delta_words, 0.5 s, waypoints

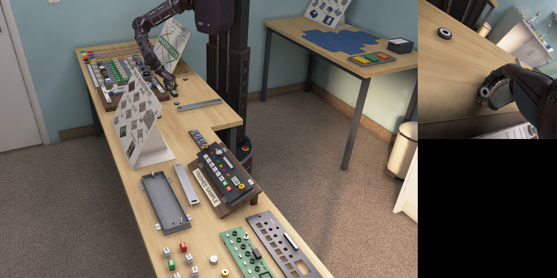R -222 935 1940, 0 100 0, 99 0 -12, 22, tips 13 21 104, 20 55 105, 5 56 105, -8 34 49, -17 33 45. Base. Camera 1707, 0 55 83, 100 0 0

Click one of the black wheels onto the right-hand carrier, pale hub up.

R left 4 up 44 away 2 close 15t502523492i498488496m500488496r500500499l501500501 B500500500
